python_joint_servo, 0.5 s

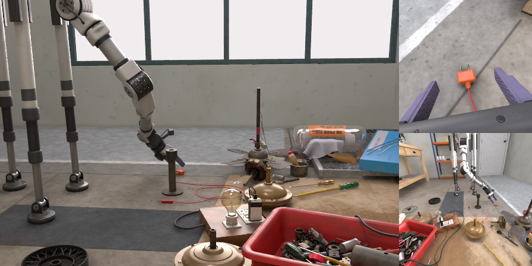R joints 8 41 -130 75 -21 -42 -82, 525 378 68, 47 52 -71, 75 -66 1, 89. Torso joints 272. Camera 869 -1581 627, -11 97 -21, 99 11 -2
arm.servo_j([0.148, 0.721, -2.272, 1.312, -0.370, -0.732, -1.429])
arm.gripper.move(0.089)
torso.move(0.272)

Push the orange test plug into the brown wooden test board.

arm.servo_j([-0.029, 0.616, -2.114, 1.005, -0.477, -0.579, -1.348])
arm.gripper.move(0.061)
torso.move(0.271)
